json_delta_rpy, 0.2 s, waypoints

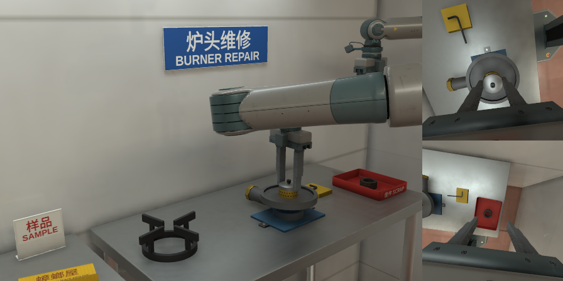R 586 -278 288, 0 0 -100, 0 -100 0, 84. L 555 150 107, 0 0 -100, -100 6 0, 56. Base. Camera -298 1096 559, 77 -59 -24, -61 -79 -2

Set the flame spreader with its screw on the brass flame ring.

{"right": {"position": {"x": -0.1, "y": 0.1, "z": 0.0}}, "left": {"position": {"x": -0.8, "y": 0.8, "z": 0.1}, "grip": 0.51}, "base": {"forward": -0.1, "left": 0.1, "turn_left": 0.0}}
